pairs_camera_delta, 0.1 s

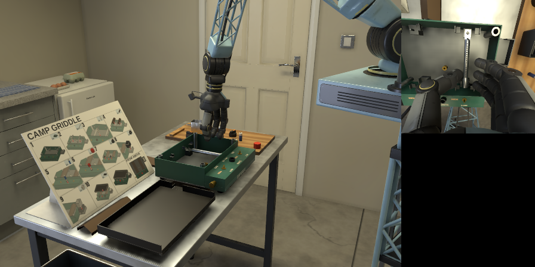R 39 1 1487, -6 93 37, 45 -31 84, 23, tips 0 -24 175, 30 22 178, 0 22 178, -30 22 178. Base. Camera 611, -1 -94 -33

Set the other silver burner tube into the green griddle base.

position x=-1 y=-5 z=+2 rotation rx=+1.1 ry=-0.7 rz=+1.7 grip=+6 thumb thumb_x=+0 thumb_y=-2 thumb_z=+0 index index_x=+0 index_y=+2 index_z=+0 middle middle_x=+0 middle_y=+3 middle_z=+0 ring ring_x=+0 ring_y=+2 ring_z=+0 | base forward=+0 left=+0 turn_left=+0.0
